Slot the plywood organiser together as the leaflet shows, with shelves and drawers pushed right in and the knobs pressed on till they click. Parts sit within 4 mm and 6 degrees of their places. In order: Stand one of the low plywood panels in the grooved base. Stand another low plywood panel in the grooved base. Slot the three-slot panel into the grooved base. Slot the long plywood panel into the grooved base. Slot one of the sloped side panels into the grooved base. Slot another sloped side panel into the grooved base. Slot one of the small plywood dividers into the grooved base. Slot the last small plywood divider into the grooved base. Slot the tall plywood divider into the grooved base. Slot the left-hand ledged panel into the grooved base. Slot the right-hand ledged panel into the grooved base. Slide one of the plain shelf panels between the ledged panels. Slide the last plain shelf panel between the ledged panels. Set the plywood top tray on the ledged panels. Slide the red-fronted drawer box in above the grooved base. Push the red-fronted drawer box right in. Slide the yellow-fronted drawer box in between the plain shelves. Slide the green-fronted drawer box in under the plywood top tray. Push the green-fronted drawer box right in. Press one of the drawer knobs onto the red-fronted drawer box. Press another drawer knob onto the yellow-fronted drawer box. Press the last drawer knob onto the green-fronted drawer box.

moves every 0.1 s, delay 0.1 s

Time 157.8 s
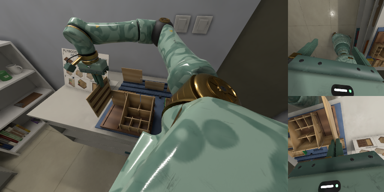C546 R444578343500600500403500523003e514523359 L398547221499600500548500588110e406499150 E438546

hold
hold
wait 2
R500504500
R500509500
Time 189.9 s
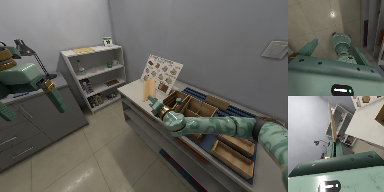C537 R505585357455507589561575525003e601573298 L423550295500600501597500525110e377502240 E486538

E402487
E386485
E389486
E412489
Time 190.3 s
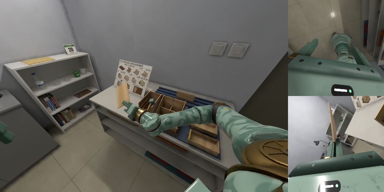C535 R462586352428507569549575543003e572574328 L405551267499600500583500555110e379503199 E466535

E447493
hold
hold
hold
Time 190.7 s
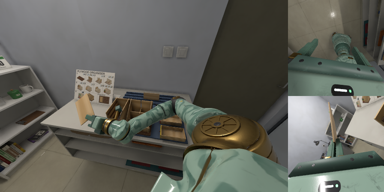C533 R427587336411507545534575556003e539575345 L398551238499600500563500577110e393504166 E449533

hold
hold
hold
R502503496499502502500
R504508492497505504500
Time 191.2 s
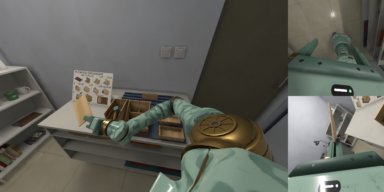C533 R426587336411507544534575556003e538575345 L398551237499600500563500578110e394504165 E449533

R506515486494508506500
R509520482492511509500
R511523479491513510500
R511525478491513511500
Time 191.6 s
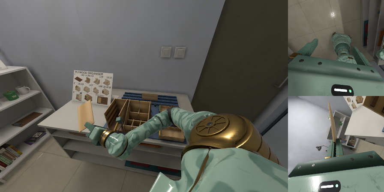C533 R429594329416503555532584545003e536585340 L398551237499600500563500578110e394504165 E449533

R511526478491513511500
R512527480492514510500e493536462
R512527482492514510500e494532462
R512526484491514510500
